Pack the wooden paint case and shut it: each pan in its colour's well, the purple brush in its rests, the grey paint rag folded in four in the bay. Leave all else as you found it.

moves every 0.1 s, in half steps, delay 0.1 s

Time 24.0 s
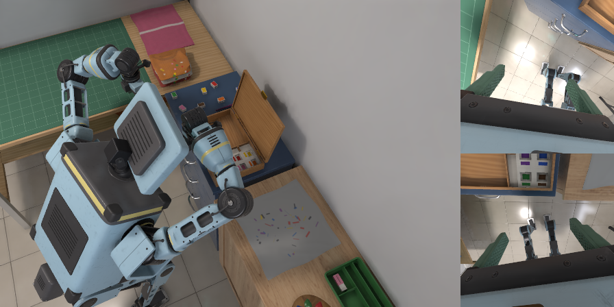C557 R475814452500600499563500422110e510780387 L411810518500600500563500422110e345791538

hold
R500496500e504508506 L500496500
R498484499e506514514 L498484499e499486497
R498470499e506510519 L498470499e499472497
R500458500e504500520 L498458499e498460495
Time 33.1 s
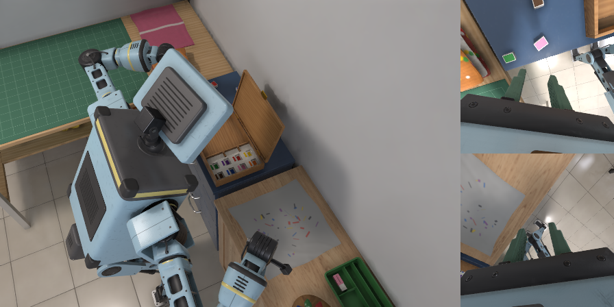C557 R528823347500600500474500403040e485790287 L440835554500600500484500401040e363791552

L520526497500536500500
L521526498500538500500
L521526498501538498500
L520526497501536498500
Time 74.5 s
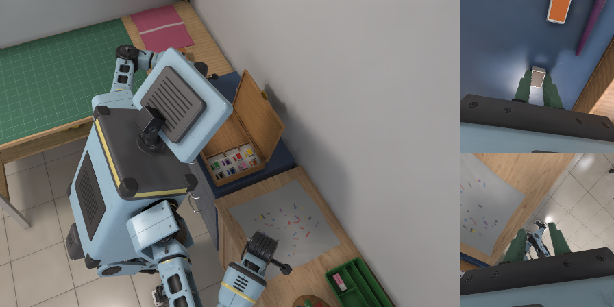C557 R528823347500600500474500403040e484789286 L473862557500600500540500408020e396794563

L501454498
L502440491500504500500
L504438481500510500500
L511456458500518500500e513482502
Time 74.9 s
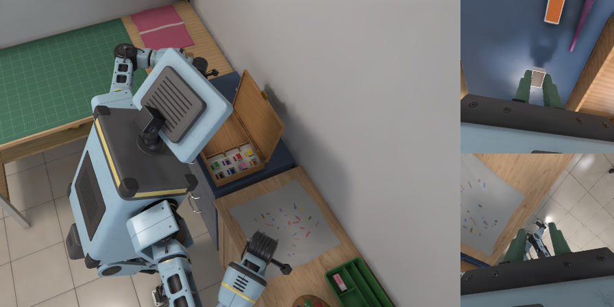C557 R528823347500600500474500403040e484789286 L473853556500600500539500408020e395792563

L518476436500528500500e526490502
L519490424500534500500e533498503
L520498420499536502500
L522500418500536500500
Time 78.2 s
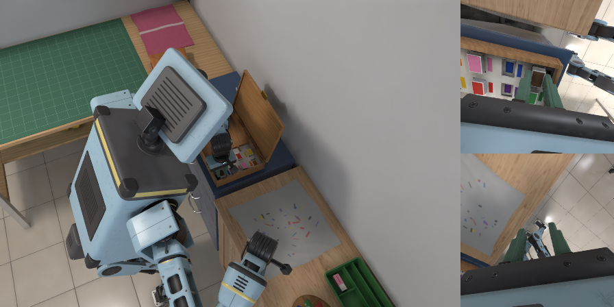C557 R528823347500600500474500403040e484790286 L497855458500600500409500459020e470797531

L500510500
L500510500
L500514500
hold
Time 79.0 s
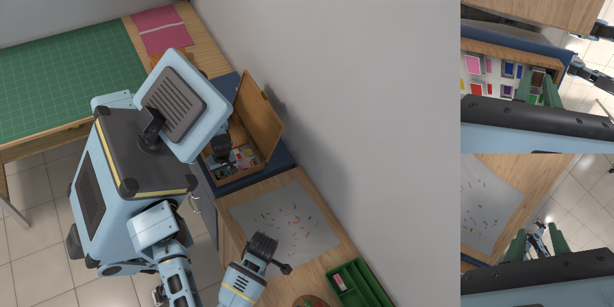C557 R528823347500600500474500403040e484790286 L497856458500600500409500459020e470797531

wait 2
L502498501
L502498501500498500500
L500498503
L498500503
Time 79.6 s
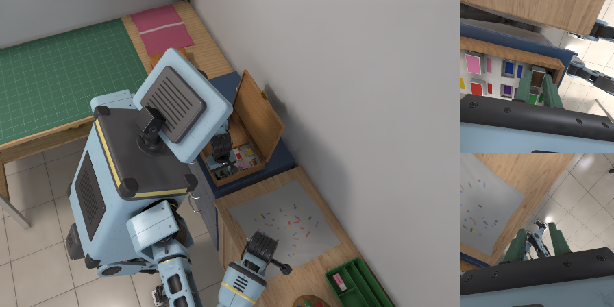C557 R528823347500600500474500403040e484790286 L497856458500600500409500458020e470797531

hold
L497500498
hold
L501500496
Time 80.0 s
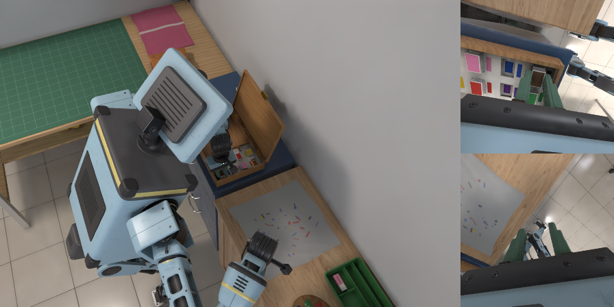C557 R528823347500600500474500403040e484790286 L496856458501600500409500458020e469797531

hold
L504500498
L504500501
L503500502500500500500
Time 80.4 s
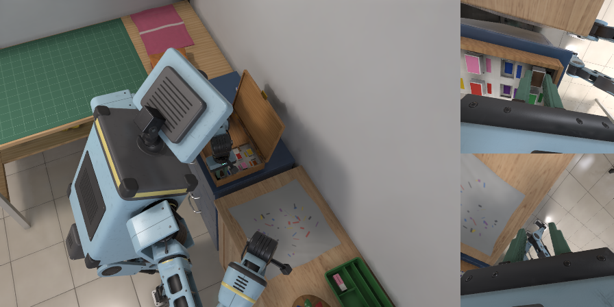C557 R528823347500600500474500403040e484790286 L497856457500600500409500458020e470797530

L500502503
hold
L497506500
L498510499
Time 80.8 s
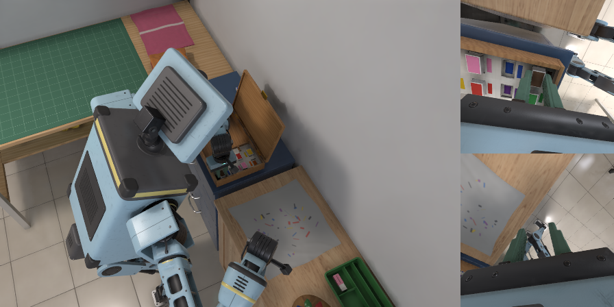C557 R528823347500600500474500403040e484790286 L497856458500600500409500458020e470797531

L500510500
hold
hold
L500500500
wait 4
L500500500500500500510
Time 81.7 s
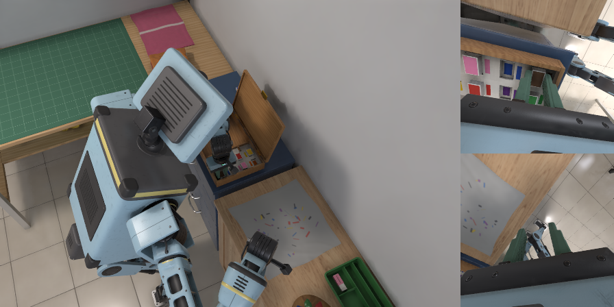C557 R528823347500600500474500403040e484790286 L497857458500600500409500458020e470798530

L500500500500500500508
hold
hold
L499492502
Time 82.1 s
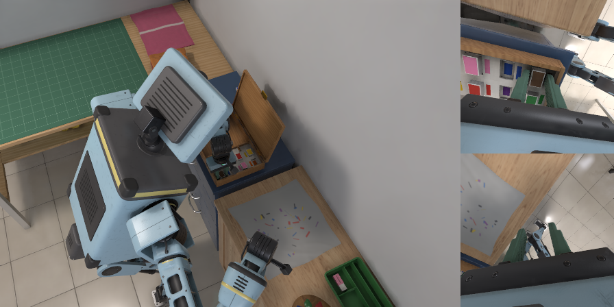C557 R528823347500600500474500403040e484790286 L497857458500600500409500458028e470798530

L499472504500502500500
L498460519498508499500
L493462545498518499500
L488476569497526500500
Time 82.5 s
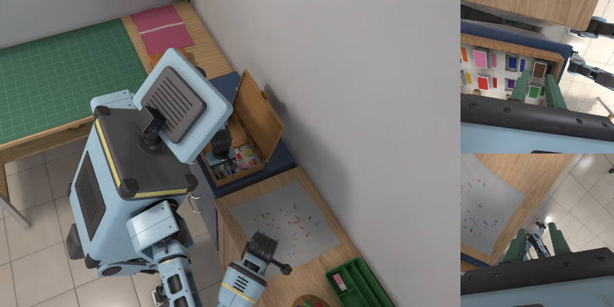C557 R528823346500600500474500403040e484790286 L496851461501600499407500462028e468795532

L486488582496532499500
L484498588496536499500
L484500591497536500500
L485500589497536500500e420494552
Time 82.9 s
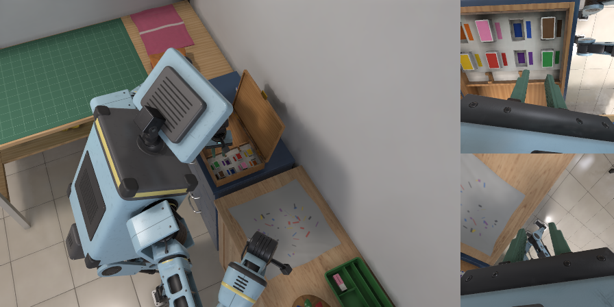C557 R528823347500600500474500403040e484790286 L493849479501600496401500487028e454794546

L485500589494538501500e421490545
L484500591496538502500
L484500591496536502500
L484500591497536500500
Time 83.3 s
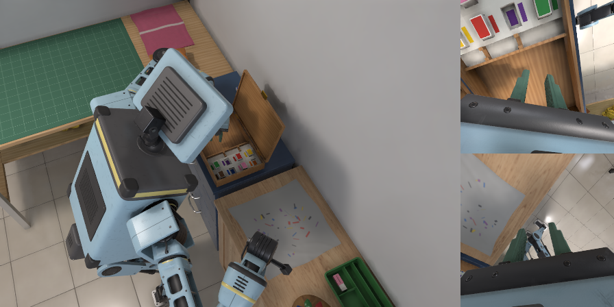C557 R528823347500600500474500403040e484790286 L490849499498600492401500515028e437793556

L484500591496538502500
L487500590496538502500
L490500590496536502500
L492500590498536503500e468492506
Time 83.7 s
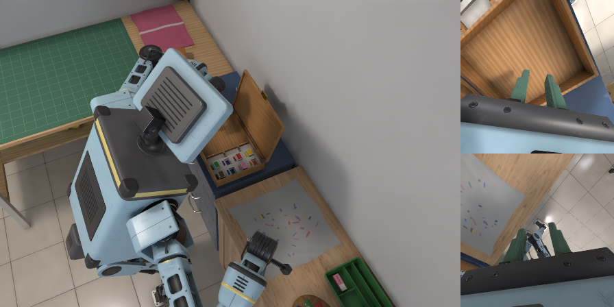C557 R528823347500600500474500403040e484790286 L487849519495599489409500542028e422793561

L495500589498536503500e474490505
L500500590498538503500
L505500589498538503500
L512500587498536503500
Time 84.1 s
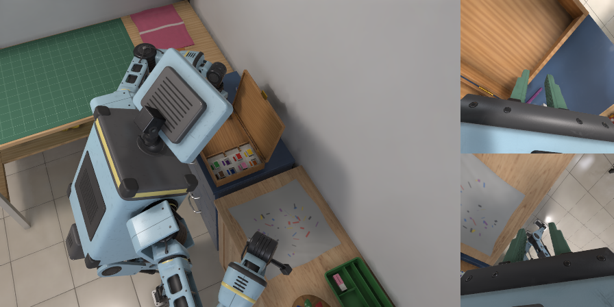C557 R528823347500600500474500403040e484790286 L487849539490599488425500566028e416792562

L519502587496536505500
L526500585498536503500
L528502579499534504500
L526506562500530503500
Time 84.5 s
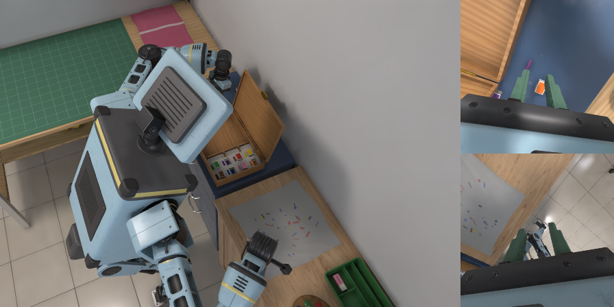C557 R528823347500600500474500403040e484790286 L491849558484598489445500583028e421792561

L524514538500520503500
L518524519502510501500e529502492
L512534507
L506530499501502498500
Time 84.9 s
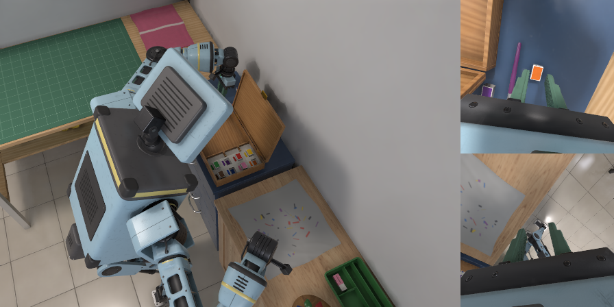C557 R528823347500600500474500403040e484790286 L496853566481598491456500590028e429793559

L501518498
hold
hold
L498512499500500500509
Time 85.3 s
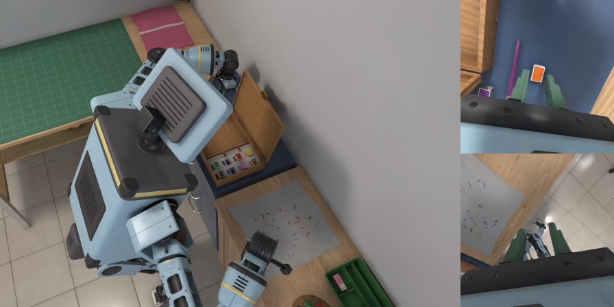C557 R528823347500600500474500403040e484790286 L496856566481598491457500590028e430794559

L497524500
L496526502500502500500
L498520503
L499512502
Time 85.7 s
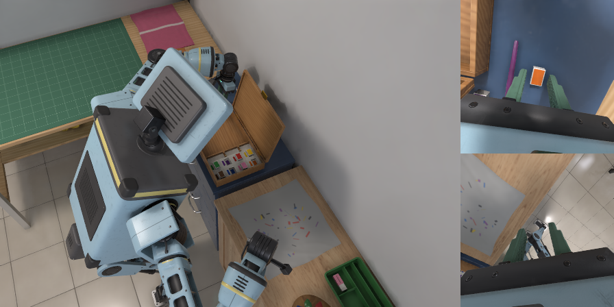C557 R528823347500600500474500403040e484790286 L496860566481598492457500591037e430796559

hold
hold
hold
L500498500500500500462
hold
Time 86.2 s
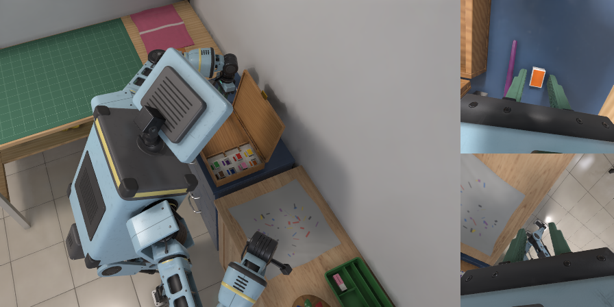C557 R528823347500600500474500403040e484790286 L496861566481598492457500590037e430797559

L500500500
hold
L500488500
L500466500
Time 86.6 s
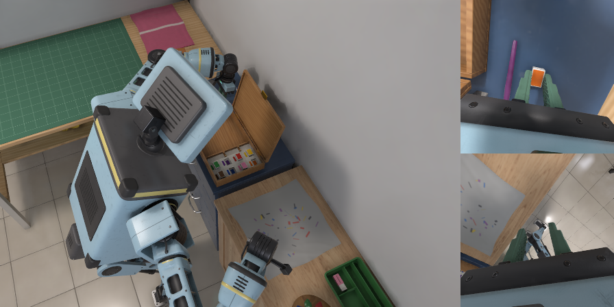C557 R528823347500600500474500403040e484790286 L496861566481598492457500591020e430796559

L495448496500498500500
L488442489500494500500
L478450473500486500500e470476510
L459468451499474502500e448482513
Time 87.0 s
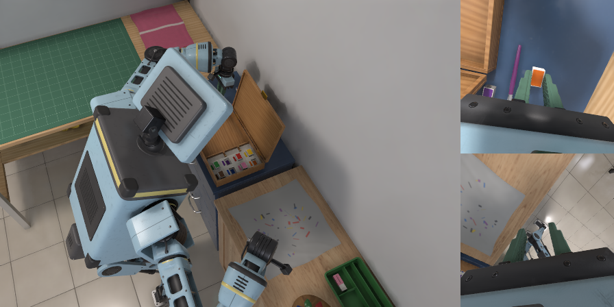C557 R528823347500600500474500403040e484790286 L494850564482598491454500589020e428793560

L453484439499468502500
L459494434500466500500
L476500429498464499500
L495502426497464500500
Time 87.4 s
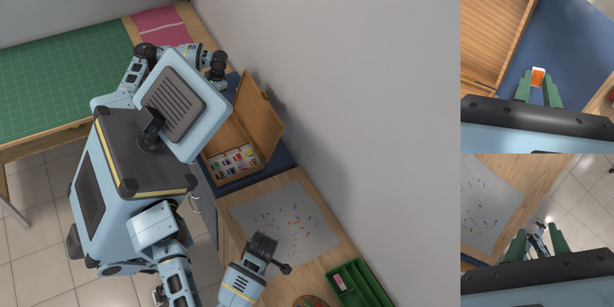C557 R528823347500600500474500403040e484790286 L485847551485598488434499575020e417791562

L513500427499464502500
L524500425500464500500e522498497
L531500426498464499500e535498494
L539500425498464499500e544502491
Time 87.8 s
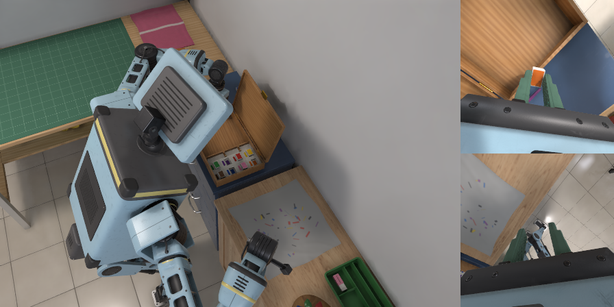C557 R528823347500600500474500403040e484790286 L488847535488598483416499554020e418791562

L547502425500464500500e551504489
L549500425500464500500e556502485
L552500424498464499500e556502482
L554500425498464499500e558502479
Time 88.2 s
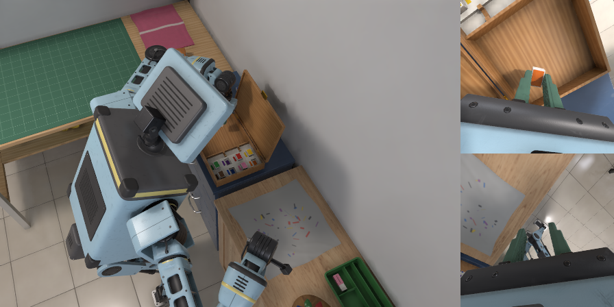C557 R528823347500600500474500403040e484790286 L498847518493598481404499529020e429792559

L553500427500464500500
L551500426501464498500
L552500424500464497500
L554500425498464499500e562498464
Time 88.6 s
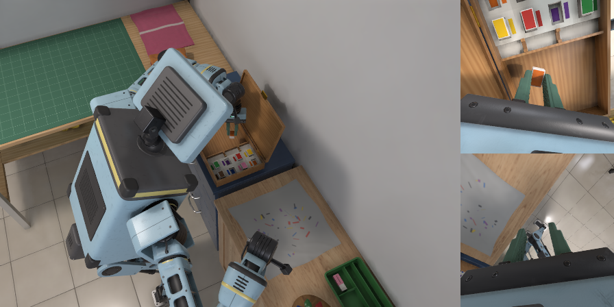C557 R528823347500600500474500403040e484790286 L509847501499598480400499502020e442792554

L553500427500464500500
L553500427500464500500
L551500429498466499500
L549500435498468499500
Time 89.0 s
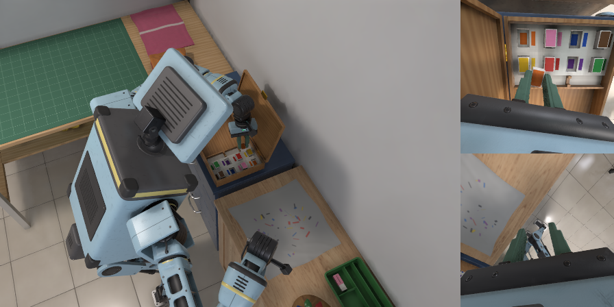C557 R528823347500600500474500403040e484790286 L521847484504598480403499474020e456793545

L547506448501474498500e545496457
L547512465501484498500
L536520482498492499500
L520534493
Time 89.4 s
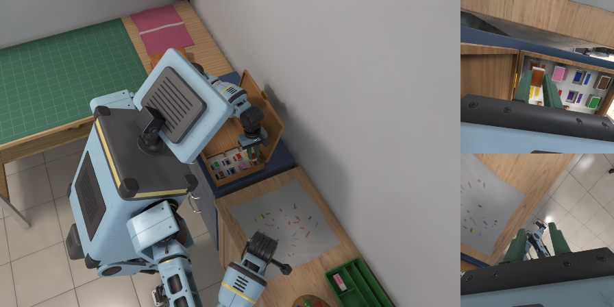C557 R528823346500600500474500403040e484790286 L531849474508598481409499459020e467793535

L508530499
L502514501
hold
hold
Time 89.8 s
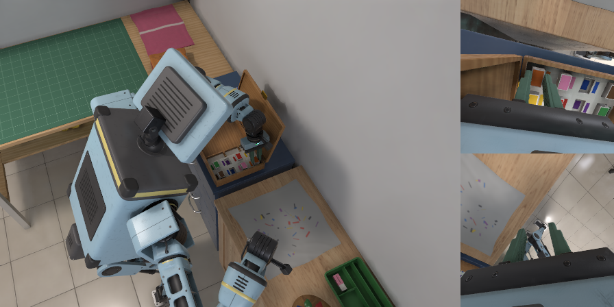C557 R528823347500600500474500403040e484790286 L533854474508598481409499458020e468796533

hold
L500502500
L497504500
L497504500
L498504499
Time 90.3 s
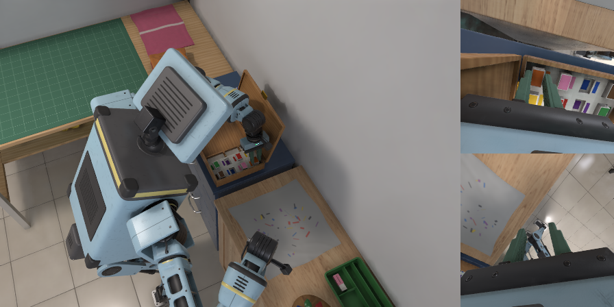C557 R528823347500600500474500403040e484790286 L533854474508598481409499458020e468796533

L500506500
L500508500
L500510500
L500512500
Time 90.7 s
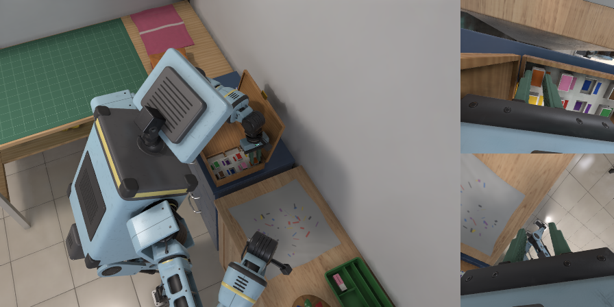C557 R528823347500600500474500403040e484790286 L533856474508598481409499458020e468797533

L500508500
hold
hold
L500500500
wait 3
R504498518505504504508 L500500500500500500510
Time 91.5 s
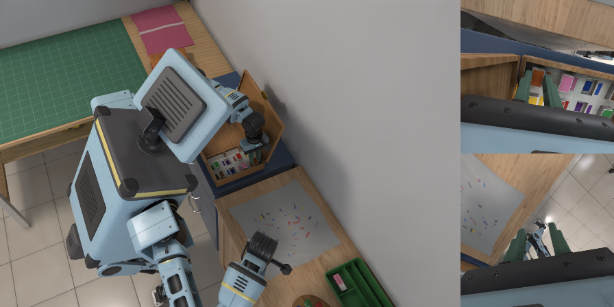C557 R528823347500600500474500403040e484790286 L533856474508598481409499458020e468797533

R509498542512510507500 L500498500500500500505
R514498561519514512500 L497484500
R517498573523518512500 L492466504500498500500
R517498580525520514500 L476462512502494501500
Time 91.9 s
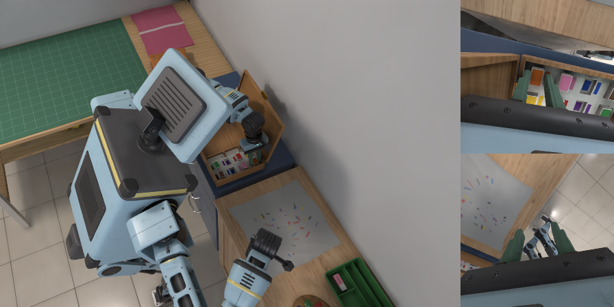C557 R530823355495600508467506406048e490788289 L532855474508598481409499458025e468797533

R516496582525520516500 L462470524503488500500
R516494582525520516500 L457478543503480500500
R517496583524520518500 L457486560503470502500
R518496582526520519500 L458492566502466504500e449484544
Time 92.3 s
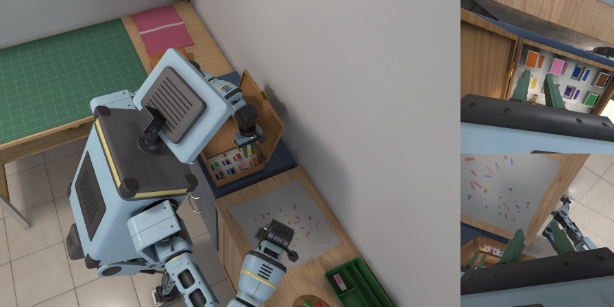C557 R533822372487595528452518414048e500786294 L525848479510598483414500450025e462793540

R518494582526520519500 L461494565502466504500
R518494582523518520500 L461494565505466504500
R518494582523518522500 L461494565504466505500
R520492580522516524500e539496532 L462494567502466504500
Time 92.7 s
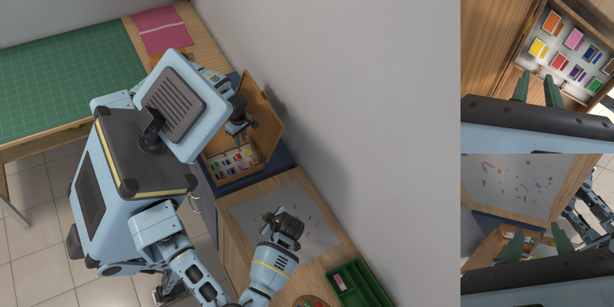C557 R538821391478586547436524427048e510786300 L516846494511599489430500429025e450791550

R518492579522516524500e536496532 L462494567502466504500
R518492579522516524500 L461494565504466505500
R518492579520516523500 L459494564504466505500
R520492580521514526500 L461494565502466504500e443488522
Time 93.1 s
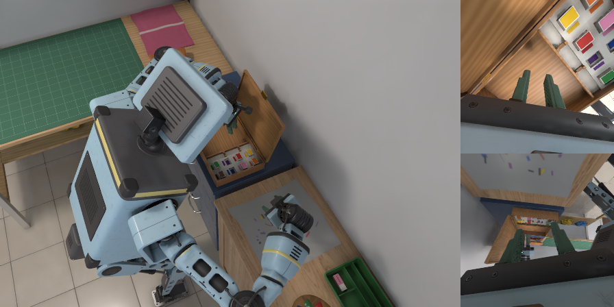C557 R542820409470571563423521439048e518786308 L508845509511599493451499413025e438790556

R520492580521512526500 L459496567502466504500
R518492579521512526500 L461494565501466506500
R519490577519512527500e531514546 L461492565501466506500
R519492577520512530500e530520550 L459494564501464506500
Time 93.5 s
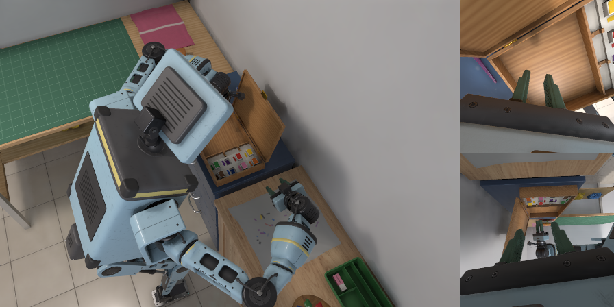C557 R546818427464554576414513450048e526789318 L499844524509600497476499403025e425788561

R519492577520510530500e529526555 L459494564501464506500
R519492577518508529500 L459496564501466506500
R521490578518508529500 L461496565499466504500
R519490577518506529500 L459494564499466504500
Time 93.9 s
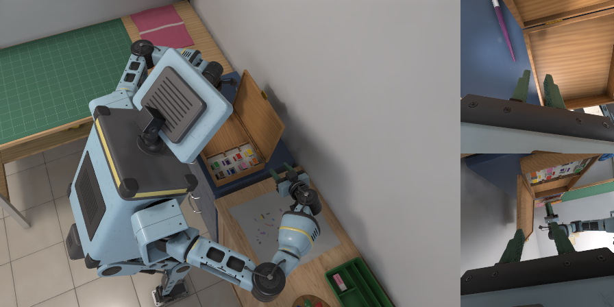C557 R550816444460534585409499458048e533794331 L490842538505600499503499400025e413787563

R521492576520504530500 L459492564501466506500
R520490573518504529500 L460494563499468504500
R518492569517504528500 L464496558499470504500
R513492555513502522500 L471496545500476503500
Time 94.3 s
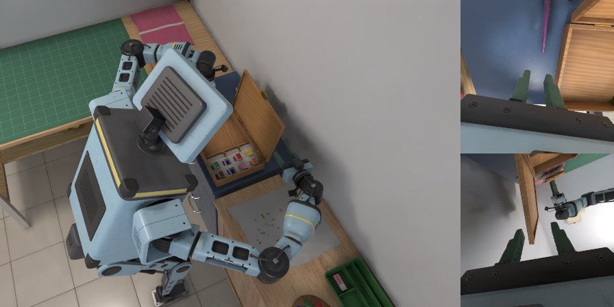C557 R555814461458512590410484460048e537803346 L481841552502600500529499404025e403788563

R509496537508502516500 L480496530500482503500
R507496518506502509500 L490498517
R502500504 L496500505500498500500
R500500500
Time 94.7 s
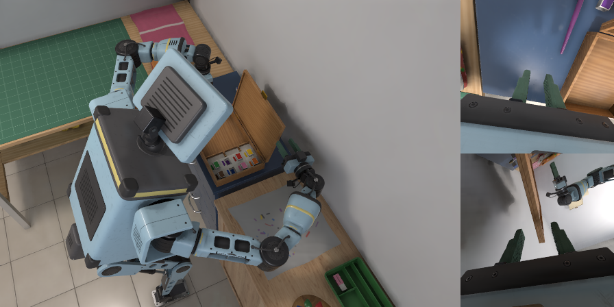C557 R557813470458500591412475459048e538808356 L476840560500600499542500409025e399788563

L501500498
hold
hold
R491500518
R482500537e505494524
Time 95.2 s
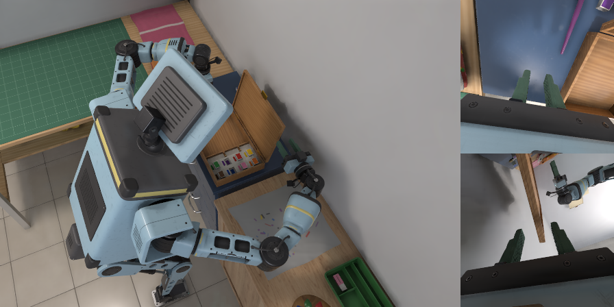C557 R557813470458500591412476460048e538808356 L476840560500600500542500409025e399788563

R479500544
R484500538
R492500521
hold
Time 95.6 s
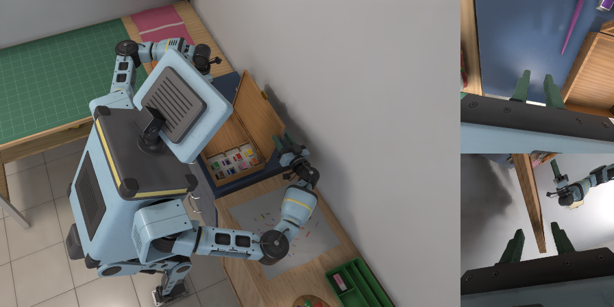C557 R553813478458500591412476459048e539808361 L476840560500600499542500409025e399788563

hold
R489498494503500492477
R476494489508500483500
R466492485511500476500
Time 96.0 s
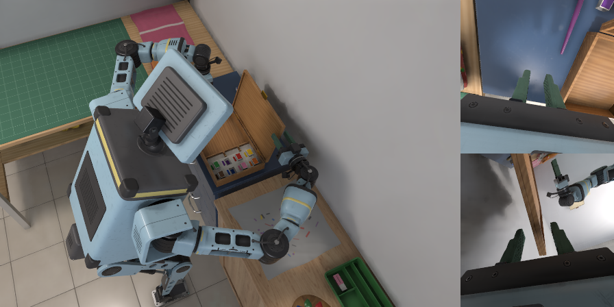C557 R552812479458500591411478459040e539808361 L476840560500600500542500409025e399788563

R458492479512500471500
R454496478513500470500
R451498478516500469500
R451502478517500468500
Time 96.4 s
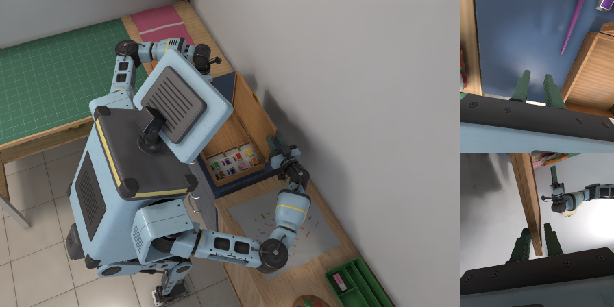C557 R544811475459501591409501459025e537810353 L476840560500600499542499409025e399788563

R454504478515500466500
R454508478514500468500
R454512478514500468500e487512470
R454518481514498468500e488514473
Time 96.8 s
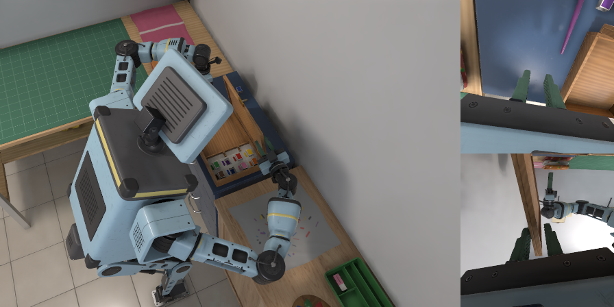C557 R533812470459500591413528461025e534814346 L476840560500600499542499409025e399788563

R456520479514498468500
R457524480514500468500
R459524481514500468500
R460528483516500469500
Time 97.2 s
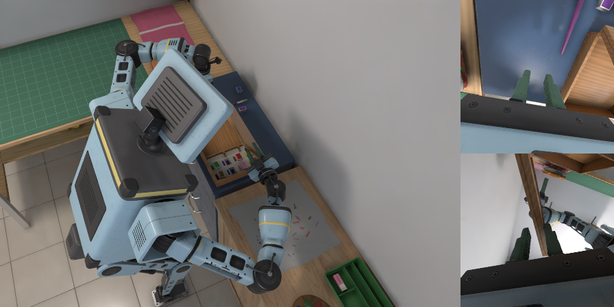C557 R523816465459500591423553465025e531818340 L476840560500600499542499409025e399788563

R465530483516500469500
R466534485513498470500
R470532487512500471500
R477526490511500478500
